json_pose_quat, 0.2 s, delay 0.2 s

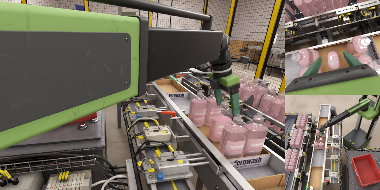R 961 -143 153, 25 -25 -93, -71 -71 0, 85. Camera 265 -194 425, 78 51 -36, 55 -83 3
{"arm": {"position": [0.961, -0.143, 0.153], "rotation": [0.071, 0.908, -0.377, 0.167], "gripper": 0.085}}

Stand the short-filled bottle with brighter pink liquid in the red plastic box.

{"arm": {"position": [0.960, -0.143, 0.107], "rotation": [0.073, 0.908, -0.376, 0.172]}}
